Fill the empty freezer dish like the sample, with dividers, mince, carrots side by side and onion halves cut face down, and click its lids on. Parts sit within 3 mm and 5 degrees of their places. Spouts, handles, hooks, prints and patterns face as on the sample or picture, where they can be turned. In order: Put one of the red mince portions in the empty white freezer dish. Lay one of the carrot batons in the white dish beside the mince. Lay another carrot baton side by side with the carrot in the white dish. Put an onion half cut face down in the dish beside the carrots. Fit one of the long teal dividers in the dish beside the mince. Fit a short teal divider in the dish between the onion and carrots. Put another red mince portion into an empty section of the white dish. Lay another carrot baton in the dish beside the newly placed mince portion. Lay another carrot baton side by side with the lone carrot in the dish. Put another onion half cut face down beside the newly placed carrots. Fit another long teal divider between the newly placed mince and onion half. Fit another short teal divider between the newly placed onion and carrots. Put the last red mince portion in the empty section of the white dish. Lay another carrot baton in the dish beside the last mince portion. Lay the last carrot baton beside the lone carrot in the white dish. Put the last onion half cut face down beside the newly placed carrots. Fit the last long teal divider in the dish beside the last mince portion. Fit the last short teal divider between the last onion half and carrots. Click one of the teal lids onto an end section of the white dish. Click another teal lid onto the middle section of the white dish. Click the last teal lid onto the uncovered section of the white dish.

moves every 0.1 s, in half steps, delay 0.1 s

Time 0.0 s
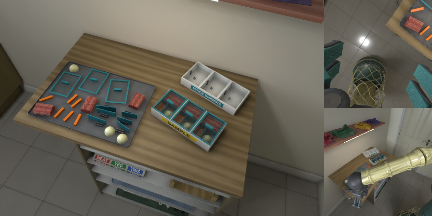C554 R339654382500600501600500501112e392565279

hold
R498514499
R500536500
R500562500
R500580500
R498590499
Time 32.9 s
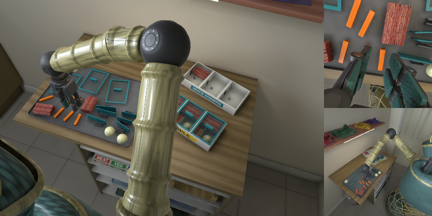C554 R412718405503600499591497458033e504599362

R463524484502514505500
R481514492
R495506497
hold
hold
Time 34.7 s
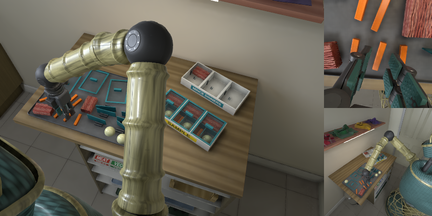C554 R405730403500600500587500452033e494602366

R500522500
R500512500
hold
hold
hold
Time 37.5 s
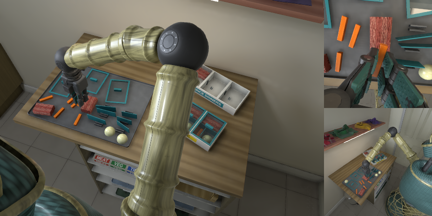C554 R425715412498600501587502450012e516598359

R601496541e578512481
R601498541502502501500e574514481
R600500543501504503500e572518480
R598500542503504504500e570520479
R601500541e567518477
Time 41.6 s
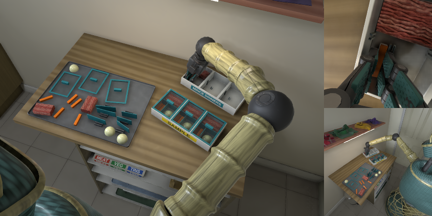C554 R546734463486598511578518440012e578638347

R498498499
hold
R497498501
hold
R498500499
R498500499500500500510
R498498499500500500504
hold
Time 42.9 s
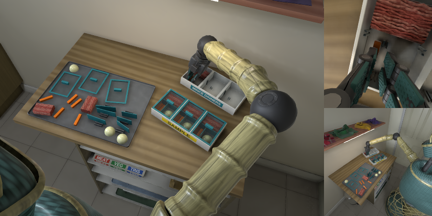C554 R549731461488599509578515440016e579636345

R509522491495500493500e497506505
R490518506
R478504515
R479496514
R489496508
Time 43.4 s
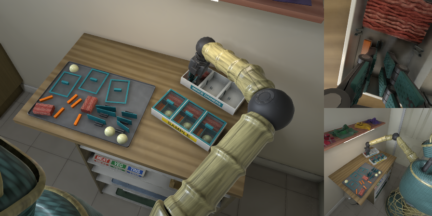C554 R549735461492599507579511439016e577636347

R495498504
hold
hold
R496498500
hold
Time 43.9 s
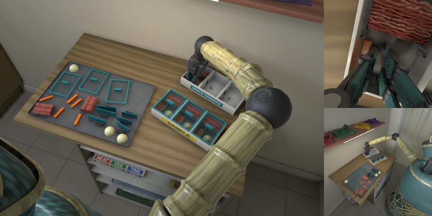C554 R548734462492599507579511439016e576636348

R501500498
hold
R503500499
hold
hold
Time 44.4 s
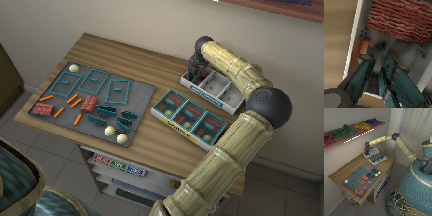C554 R548735462492599507579511439016e576636348

hold
R502478496
R503456495
R498432492e503470481
R485426490e502468480
R452438483498500499500e493466487
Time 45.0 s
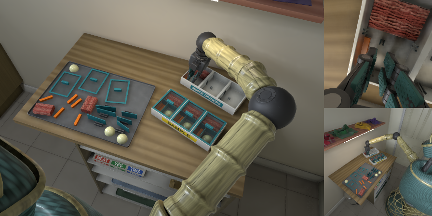C554 R549726461492599507579511439016e577632345

R416460475498500499517e481462497
R394476472e473460504
R391484471498500499500e468464508
R392492469496500498500e466470513
R395496471496498498500e462472516
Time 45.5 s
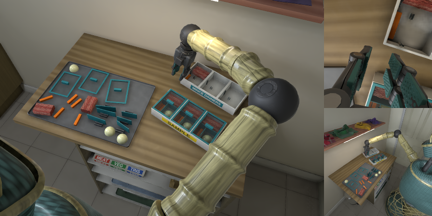C554 R527716454493600506579510439033e572622344

R393500471498498499500e460474519
R389500470498498499500e457474520
R391498471498500499500e452474522
R393498471498500499500e449476523
R393500471498498499500e446478523
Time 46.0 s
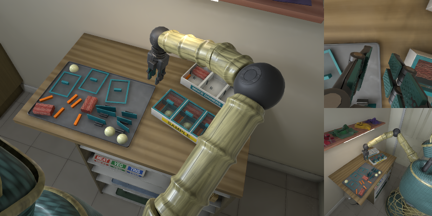C554 R499715446495600505579507440033e560614349

R394502470498498499500e444478524
R394500470498500499500e441480525
R393498471498500499500e438482526
R394498472498500499500e435484524
R394500470498498499500e432484525
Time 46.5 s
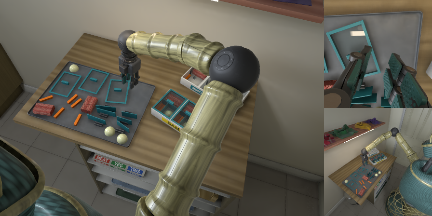C554 R470716439496600503580505440033e544608355

R392500469498498499500e429486523
R393500471498500499500e427488522
R394502472498500499500e427492522
R393502471498500499500e422492522
R395506471498498499500e421496521
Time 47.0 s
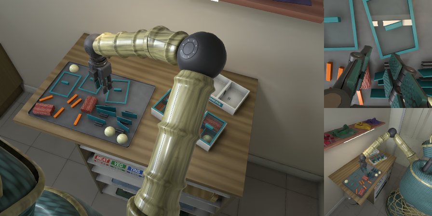C554 R441716431498600502580503441033e524604361

R395510471498498499500e419500520
R407518475498500499500e426506519
R419522477498500499500e433510518
R441522484e449510514
R458522489e465510510
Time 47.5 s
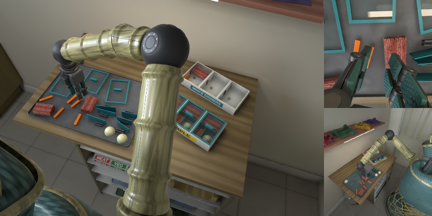C554 R417719424500600500581500441033e503604366

R481514494500500500500e483508507
R493504496
R500500500
hold
R502500501
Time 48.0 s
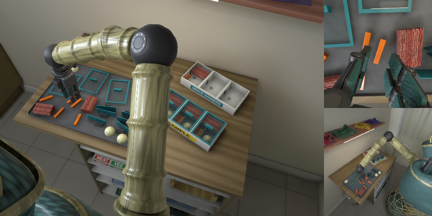C554 R409722422500600500581500441033e498606368

hold
R501506498500500500486
R501520498
R503534499
R503542499e495518513
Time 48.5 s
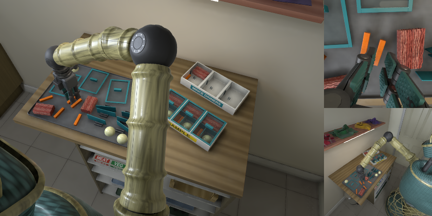C554 R409725422500600500581500441019e497606368

R500538500e495520513
R498532499e494516511
R498522499
R500514500
hold
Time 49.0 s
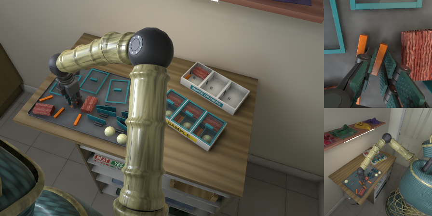C554 R409734422500600500581500441019e496611371

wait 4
R498500499
hold
hold
R500498500
hold
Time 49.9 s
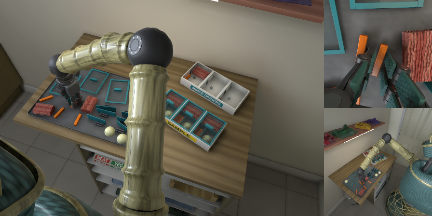C554 R409734422500600500581500441019e496611371

R500500500500500500490
hold
hold
hold
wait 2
R500478500
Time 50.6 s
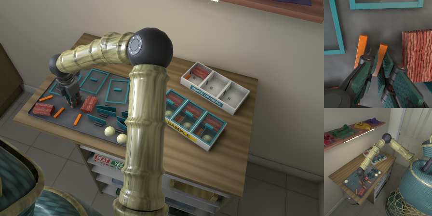C554 R409734422500600500581500441012e496611371

R500456500
R508434502e522472480
R522428505e535472478
R552436517e556474476
R580452525e571482477
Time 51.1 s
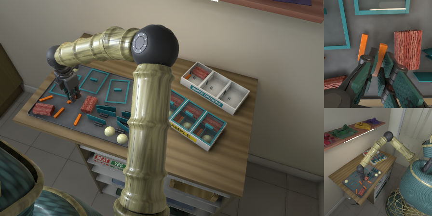C554 R412722422500600500581500441012e500605367

R597468530501502503500e584492479
R600480529503502504500e584498479
R602490530e581504480
R604496531504500502500e578508481
R605498532e578510478
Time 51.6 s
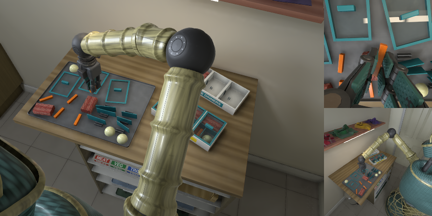C554 R436714430498600501580503441012e521603362

R604498531503500504500e573512478
R604500531e571516477
R602500530504502502500e569518478
R602500530504502502500e567518477
R604498531e565520476
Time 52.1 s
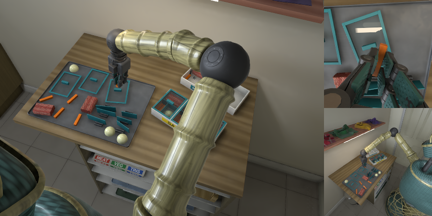C554 R465714438495600504580506440012e542607356

R604498531503500504500
R603500533
R604500531504500502500e555524478
R604500531504502502500e554528479
R602500530504502502500e550528479
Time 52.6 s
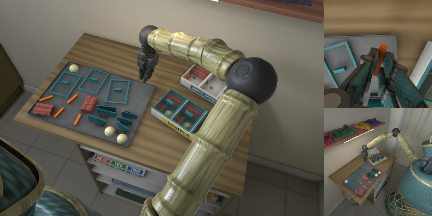C554 R493713447492599506580510440012e559613350

R601500532504500502500e544528481
R601500532504500502500e541530483
R602502530504502502500e537530486
R602506530504502502500e533532489
R601510532503500504500e530534491
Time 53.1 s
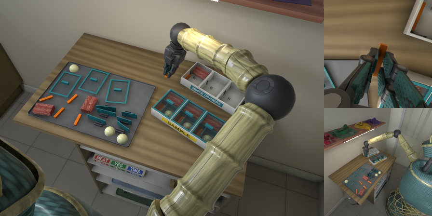C554 R521714456489599508579514440012e571622345

R589516528e525534495
R576520523504502502500e522532498
R554522518
R539522512
R518512505
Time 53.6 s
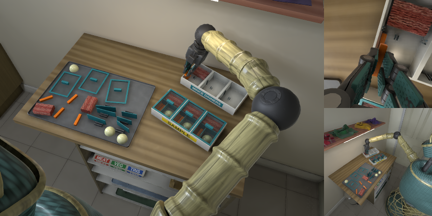C554 R544719463486599510578517439012e577631344

hold
R498498499
hold
hold
hold
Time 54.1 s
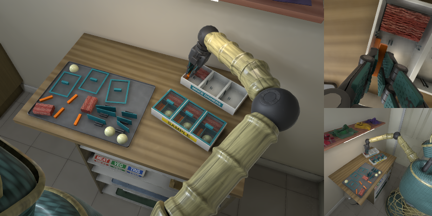C554 R546720463487599511578517439012e578632344

hold
R497500501
hold
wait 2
R498512499
R498528499
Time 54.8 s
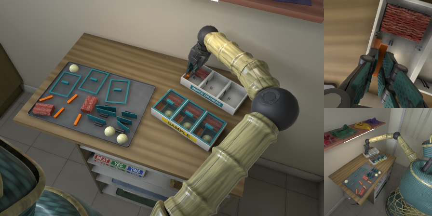C554 R546721463487599511578517439012e578632344

R498542499
R499544502e505524507
R498538499502500501500
R498530499
R497518501
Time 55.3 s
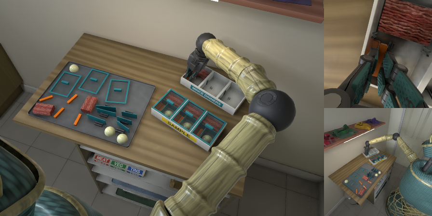C554 R546731463486598511578517439012e578636346

R497510501
hold
hold
hold
R500500500500500500510
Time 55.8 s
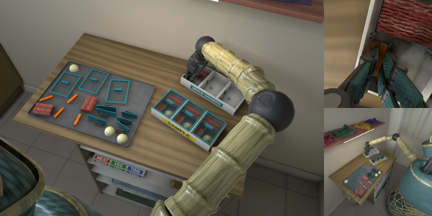C554 R546733464486598511578518440012e578637347

R498498499500500500504
R498498499
hold
hold
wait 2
R502480496
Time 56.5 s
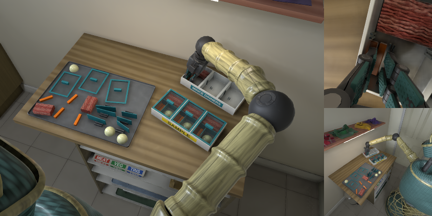C554 R546733464486598511578518440016e578637347

R503458495
R497436496
R483430498e493470492
R446444503498498499500e481474506
R412466507498496499540e464476524
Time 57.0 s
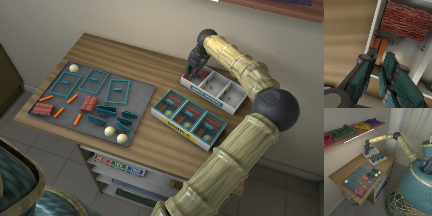C554 R545722463486598511578518439016e578632344

R393482513496496498540e451478535
R391488512497494496540e447482539
R391492512497492496519e445484538
R394496511499492497500e444488540
R391498512499492497500e440490540
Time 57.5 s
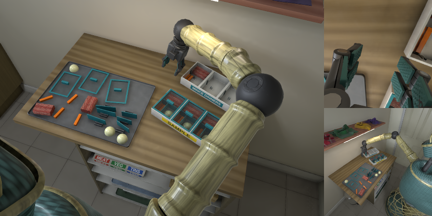C554 R519716465488599509581515443063e566626352

R392500510496494498500e438492539
R392500510496494498500e435494540
R391500512499492497500e433496539
R394500511499492497500e432498538
R396500512499494497500e431500535
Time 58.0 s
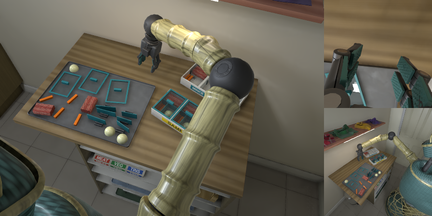C554 R490716468490599506585511448063e548624363

R396500512499494497500e428502536
R394500511499492497500e425504534
R392500510499492497500e421506532
R392500510499492497500e419510531
R392500510499492497500e418512530
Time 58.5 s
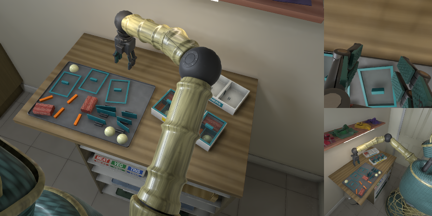C554 R461716471493600504588508454063e528625373

R394500511499494497500e417514528
R391498512499494497500e411516527
R394500511499494497500e410520524
R392502510499492497500e407524520
R394504511499492497500e405528517
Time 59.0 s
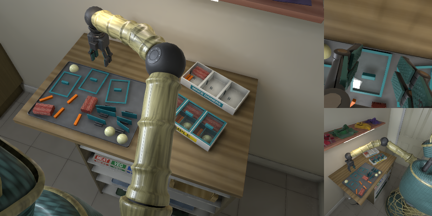C554 R432716474496600502591505460063e504629380

R394506511499492497500e400534516
R396512512499494497500e400540512
R404518509499494497500e404544509
R418522508499492497500e416544504
R440522506501494498500e437536502
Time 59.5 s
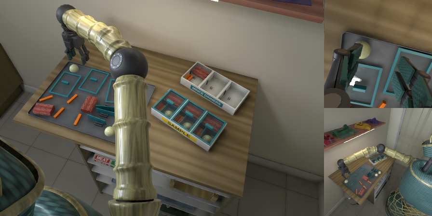C554 R404719477499600500594501466063e477639384

R460522503501496498500e456530501
R480514503
R493504501
hold
hold
